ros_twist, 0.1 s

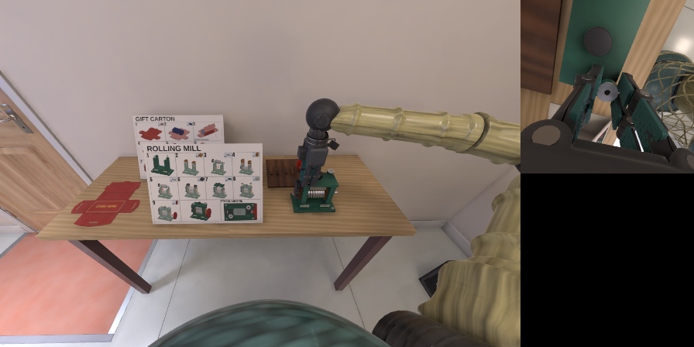R 542 -290 945, -1 -1 -100, -98 19 0, 23. Camera 132 -20 1360, 74 -17 -65, -23 -97 0

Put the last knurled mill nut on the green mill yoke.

twist: {linear: {x: 0.000, y: 0.000, z: 0.000}, angular: {x: 0.00, y: 0.00, z: 0.00}}
gripper: {position: 0.013}
